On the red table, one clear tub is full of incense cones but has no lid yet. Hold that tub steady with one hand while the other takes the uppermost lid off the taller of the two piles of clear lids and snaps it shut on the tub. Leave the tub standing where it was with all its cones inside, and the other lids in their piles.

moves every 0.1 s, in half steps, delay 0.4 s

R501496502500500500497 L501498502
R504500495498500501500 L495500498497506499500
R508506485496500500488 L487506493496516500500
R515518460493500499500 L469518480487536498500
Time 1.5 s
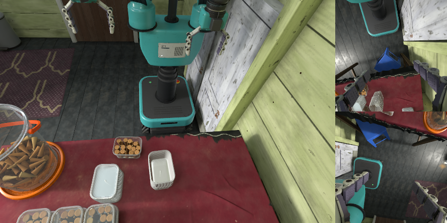C552 R435581403500600500401500489116e469486498 L540593397500600500599500511116e555488492

R523528432488502499488 L450532465479558495500
R530540403486502498500 L429546451475580491500
R537550386481502499486 L415554441470594486500
R542554377480502497500 L408560437469602480500
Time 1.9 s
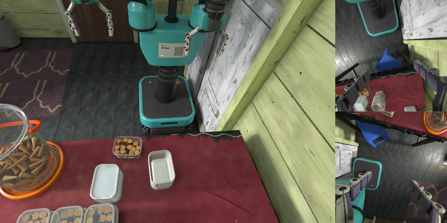C552 R436582401500600499401500489104e469486498 L538594396500600498600500506116e555488492

R544556373478502498487 L406560436466604475500
R544556373478502498500 L406560436466602470500
R544556373478502498487 L404560437466600466500
R544556373478502498500 L406560436467600459500
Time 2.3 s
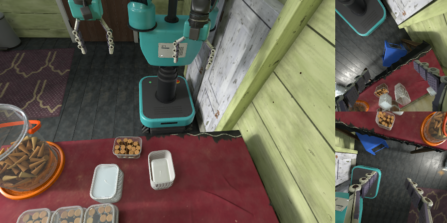C552 R441590384500600491401499490080e466487487 L526602387502599483591491460116e551489486

R543556371478502498487 L406560436467598454500
R543554371478502498500 L406560436469596449500
R541554372477502499488 L406560436469592444500
R544554373477502499500 L404558437468588440500
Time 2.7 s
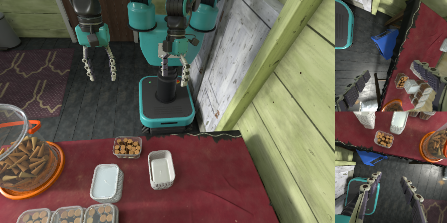C552 R448600362501598479400500491056e464491470 L509614376503592462548465419116e543494475

R542554374477502499490 L404558437467586436500
R542554374478500498500 L406560436468582431500
R538552379478502498496 L412562435466578427500
R534550383478502498500 L423566434467574425500
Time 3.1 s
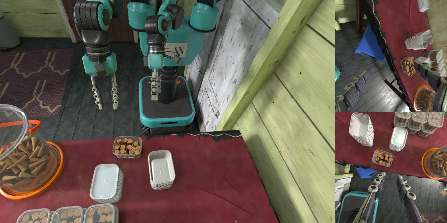C552 R455611339502594467400500493033e464499452 L493625364504582443483444419116e530503464

R527546389477502499500 L436568434468570422500
R520540399477502499500 L458570436469560424500
R513534412479502499500 L478566441472550429500
R505526432482502500500 L495554455478538444500
